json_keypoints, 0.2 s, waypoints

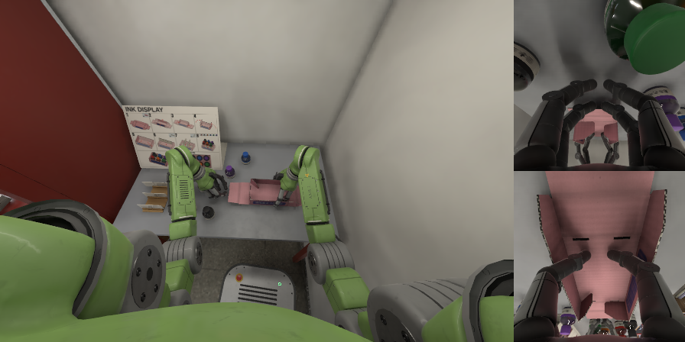R 473 -40 29, -3 27 -96, -99 -11 0, 22, tips 18 -19 147, 18 19 148, -18 65 146, -18 -56 147. L 444 216 30, 5 -41 -91, 99 11 0, 8, tips 18 13 146, 18 -11 146, -18 -12 145, -18 11 146. Base. Camera 104 11 718, 56 7 -82, 13 -99 0
{"right": {"points": [476.3, -71.6, 145.0, 493.8, -37.3, 29.5, 452.1, -41.9, 29.4], "thumb": [18.4, -18.8, 147.3], "index": [18.4, 19.1, 148.5], "middle": [-18.4, 64.5, 146.0], "ring": [-18.4, -55.8, 146.8]}, "left": {"points": [438.2, 266.0, 138.8, 457.8, 217.9, 29.7, 430.0, 214.8, 29.6], "thumb": [18.5, 12.7, 146.1], "index": [18.4, -11.2, 145.7], "middle": [-18.4, -11.5, 145.3], "ring": [-18.4, 10.5, 145.6]}, "base": [0.0, 0.0, 0.000]}

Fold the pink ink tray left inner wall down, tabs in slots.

{"right": {"points": [477.2, -77.5, 157.2, 487.2, -38.0, 43.4, 458.7, -41.1, 43.5], "thumb": [18.4, -11.8, 145.3], "index": [18.4, 11.1, 144.5], "middle": [-18.4, 57.5, 147.4], "ring": [-18.4, -63.8, 145.8]}, "left": {"points": [437.9, 268.6, 136.5, 453.6, 219.4, 27.7, 433.7, 217.2, 27.7], "thumb": [18.5, -1.3, 140.1], "index": [18.4, 6.8, 136.6], "middle": [-18.4, 6.5, 137.3], "ring": [-18.4, -7.4, 136.6]}, "base": [-0.3, -0.2, 0.000]}
